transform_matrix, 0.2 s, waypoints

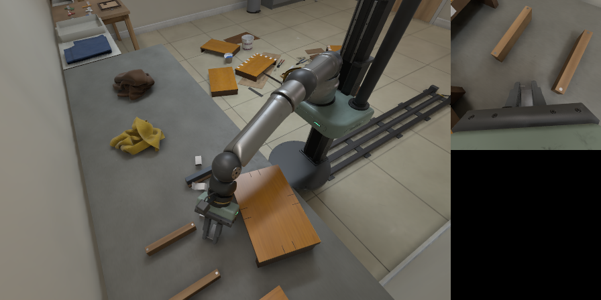R 811 346 842, 46 31 -83, 57 -82 0, 22. Base. Camera 867 578 1496, -30 -57 -76, -86 50 -4
matrix: 0.684 0.568 0.458 0.811 0.473 -0.823 0.314 0.346 0.555 0.002 -0.832 0.842; gripper: 0.022
base: 0.000 0.000 0.000

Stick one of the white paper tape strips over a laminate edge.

matrix: 0.601 0.659 0.451 0.782 0.527 -0.752 0.396 0.335 0.600 0.000 -0.800 0.904; gripper: 0.017
